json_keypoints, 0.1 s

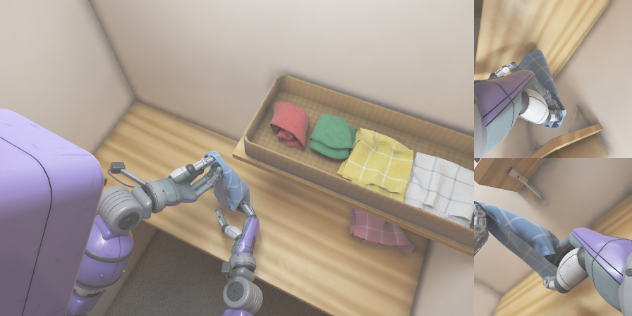R 449 -4 901, 40 89 -21, 91 -41 0, 23, tips 15 28 124, 21 65 125, 4 66 125, -13 66 122. L 482 37 1062, 87 -46 17, -15 8 98, 0, tips 16 -40 125, 21 -50 126, 4 -48 125, -13 -47 122. Base. Camera 183 -213 1748, 42 26 -87, 44 -90 -5
{"right": {"points": [400.7, -110.4, 926.7, 429.5, 5.2, 901.1, 468.6, -12.5, 901.2], "thumb": [15.1, 27.8, 124.1], "index": [21.3, 65.3, 125.1], "middle": [4.1, 66.2, 125.2], "ring": [-12.6, 66.3, 121.9]}, "left": {"points": [377.6, 91.4, 1041.5, 480.7, 37.3, 1072.2, 483.8, 35.7, 1052.5], "thumb": [15.9, -39.9, 125.1], "index": [20.8, -50.3, 125.6], "middle": [3.8, -47.9, 124.7], "ring": [-12.8, -47.0, 121.8]}, "base": [0.0, 0.0, 0.000]}

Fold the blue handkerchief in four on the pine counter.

{"right": {"thumb": [15.2, 27.7, 124.1], "index": [21.3, 65.2, 125.1], "middle": [4.1, 65.2, 125.3], "ring": [-12.6, 64.9, 121.9]}, "left": {"thumb": [16.2, -52.2, 121.1], "index": [20.0, -41.9, 122.6], "middle": [4.1, -46.3, 123.9], "ring": [-12.7, -47.4, 121.7]}, "base": [-0.2, 0.0, 0.000]}
